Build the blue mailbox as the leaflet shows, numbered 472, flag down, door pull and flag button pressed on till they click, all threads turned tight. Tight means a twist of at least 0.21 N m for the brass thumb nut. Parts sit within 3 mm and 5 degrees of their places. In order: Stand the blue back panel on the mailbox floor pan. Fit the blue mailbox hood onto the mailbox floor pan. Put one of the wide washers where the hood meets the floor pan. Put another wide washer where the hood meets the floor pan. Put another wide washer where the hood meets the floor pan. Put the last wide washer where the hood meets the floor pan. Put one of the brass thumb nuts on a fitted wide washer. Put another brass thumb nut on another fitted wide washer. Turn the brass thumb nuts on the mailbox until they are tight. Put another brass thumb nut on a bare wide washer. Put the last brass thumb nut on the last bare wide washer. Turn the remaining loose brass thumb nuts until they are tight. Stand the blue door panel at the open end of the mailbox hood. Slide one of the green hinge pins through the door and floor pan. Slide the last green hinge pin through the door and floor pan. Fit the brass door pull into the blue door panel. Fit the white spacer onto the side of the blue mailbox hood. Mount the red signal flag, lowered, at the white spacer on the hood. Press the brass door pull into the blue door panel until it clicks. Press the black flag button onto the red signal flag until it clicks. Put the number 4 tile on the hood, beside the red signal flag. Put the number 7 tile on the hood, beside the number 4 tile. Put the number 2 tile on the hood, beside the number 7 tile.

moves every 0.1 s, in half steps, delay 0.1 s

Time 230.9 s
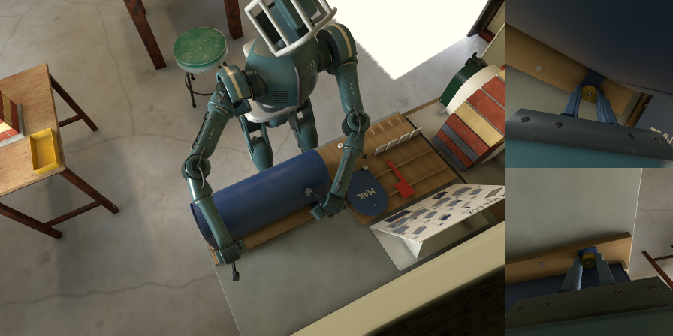C560 R455810328488596526403495476026e437723375 L546810369488596527587498549026e576738423

R500500500488596528500 L502500501487596525500
R500500500491562518500 L502500501492562516500
L502500501497524508500
hold
hold
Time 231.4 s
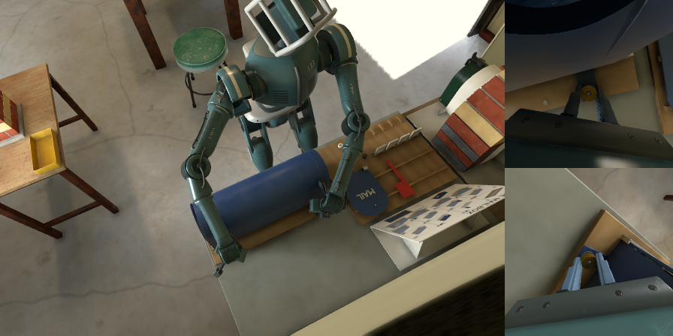C560 R455810328489596526407481531027e437722375 L546810369489596526599513495027e576738423

R500500500503486497507 L502500501501486496507
R500500500505472493500 L502500501505472493500
R500500500505466491500 L500500500505466491500e499492497
R500500500503466491500 L498500499505466491500
R500500500503466491500 L500500500503466491500
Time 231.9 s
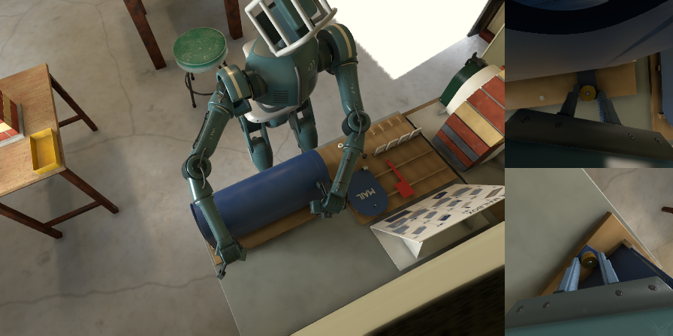C560 R456810328488596526403484515034e437723375 L547810369488596527599509511034e576738423

R500500500504462489500 L500500500504460489500
R500500500508440484500 L500500500508438484500
R500500500511414476500 L498500499513414477500
R500500500512402472500 L500500500514402473500
R500500500513398471500e501502498 L500500500513398471500
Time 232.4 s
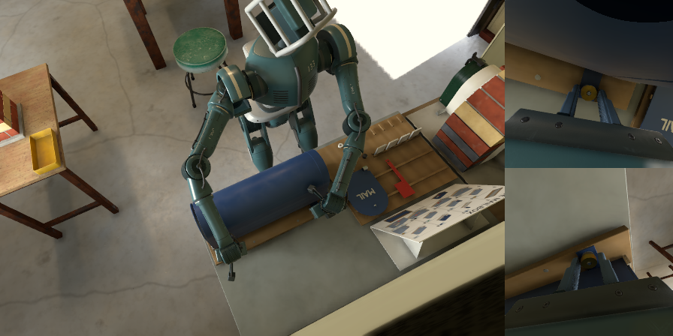C560 R456810328488596526406498466034e436723375 L547810369488596527582494558034e577738423

R500500500515398471500 L500500500513398471500
R500500500511412476490 L500500500511412474491e499492497
R500500500502480494500 L500500500502480494500
R500500500493554514500 L500500500492554516500
R500500500488594528500 L500500500488594528500
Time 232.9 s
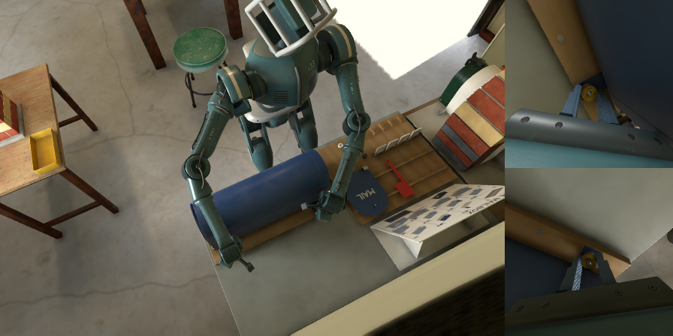C560 R456810328488596526445516418028e436724375 L547810369488596526530478593028e577737423

R500500500487602529500 L500500500488602528500
R500500500487602529500e505494498 L500500500488602528496
R500500500487604529500 L500500500487604529500
R500500500487602529500 L499500502485602529500
R500500500488596528500 L502498501486596527500e507496498
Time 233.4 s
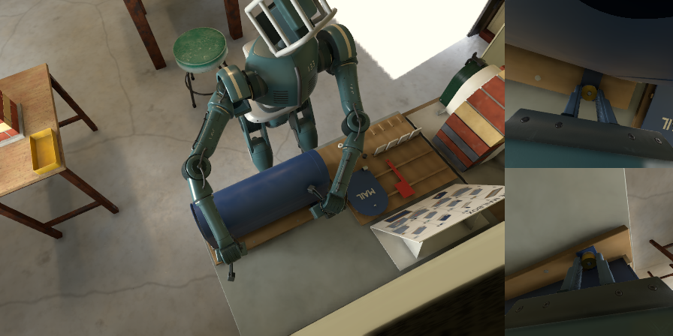C560 R455810328488596526401489495027e437723375 L546810369488596527595503532026e576738423

R500500500491562518500 L502500501491562518500
R500500500498520506510 L502500501498520506510
R500500500503464491507 L502500501505464491507
R502500501509420480500 L500500500512422479500
R500500500512400472500 L500500500514400473500
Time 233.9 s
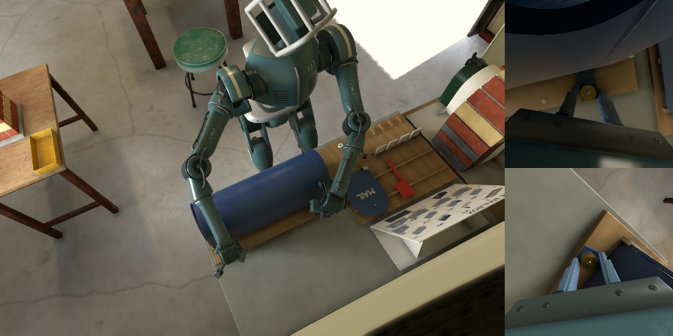C560 R456810328488596526402485513034e437723375 L547810369488596526599508514034e576738423

R500500500515398471500e502502501 L498500499513398471500
R497500501512398472500 L500500500513398471500
R500500500513398471500 L500500500513398471500e502494501
R500500500513398471500 L499500502512396472500
R500500500511410474490 L500500500511410476490
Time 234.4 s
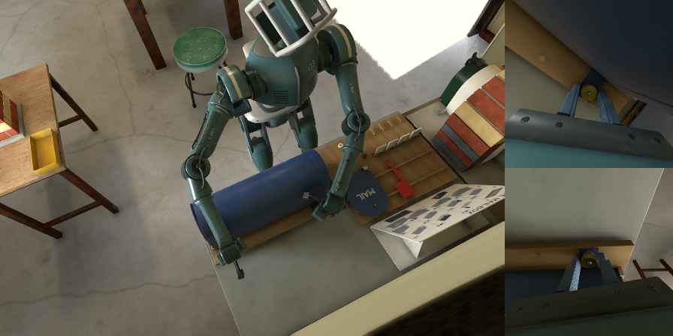C560 R455810328488596526431511428034e436724375 L547810369489596526546482587034e577737423

R500500500502480494500 L500500500504480495500
R500500500494556517500 L500500500495556515500
R500500500488594528500 L500500500489594526500
R500500500487602529500e503490497 L500500500485602529500e503496497
R500500500485602529500 L500500500485602529500
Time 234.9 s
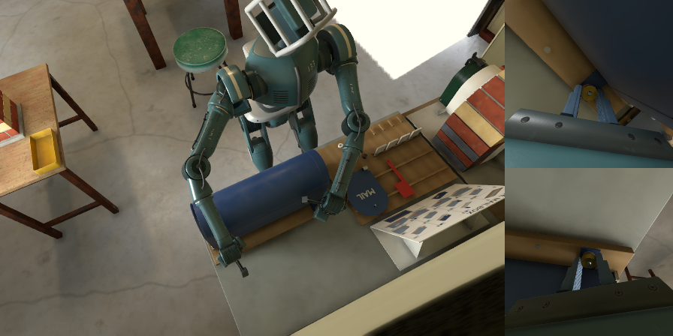C560 R455810328488596526418505442026e437723375 L546810369488596527563486577027e576738423

R500498500487602529500 L500498500487602529500
R500500500488602528500 L502500501488602528500
R500500500488596528500 L502500501487596525500
R500500500491562518500 L502500501491564518500
R500500500497518508510 L502500501497520508510
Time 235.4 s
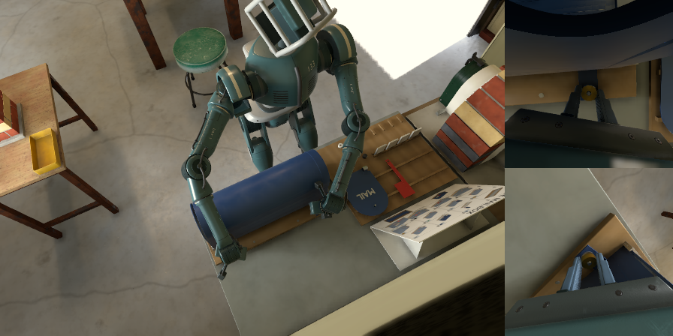C560 R455810328488596526406481527027e437722375 L546810369489596526599512500027e576738423

R500500500505464491507 L502502501505464491507e501494498
R500500500510422478500 L500502500510420478500
R500500500512402472500 L498500499512400472500
R500500500512398472500 L498500499514398473500
R500500500513396471500 L502500501515398471500
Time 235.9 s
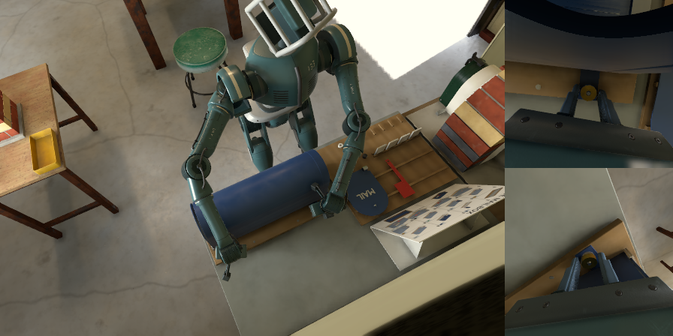C560 R455810328488596526401492485034e437723375 L546810369488596526591500541034e577738423

R500500500515396471500e502500501 L500500500513398471500
R499500502515398471500 L498498499513398471500
R502500501512404472500 L500500500512404472500e499492497
R500502500506440483500 L500500500508438484500
R500500500502476494500
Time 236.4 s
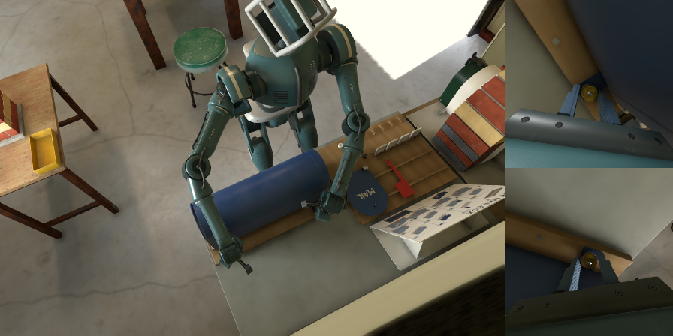C560 R456810328488596526460520411034e436724375 L546810369489596526514475596034e576737423

hold
L499500502500500500500
hold
hold
R500500500499514504490 L502500501499514504490
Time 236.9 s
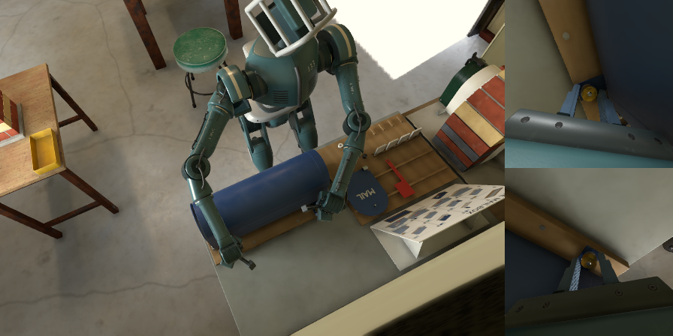C560 R456810328488596526464520409034e436724375 L546810369488596526510475596034e577737423

R500500500497528508500 L502500501497528508500
R500500500495534509500 L500500500497534509500
R500500500495534509500 L500500500497534509500
R500500500495534509500 L500500500495534509500
R500500500496538511500 L500500500494538511500
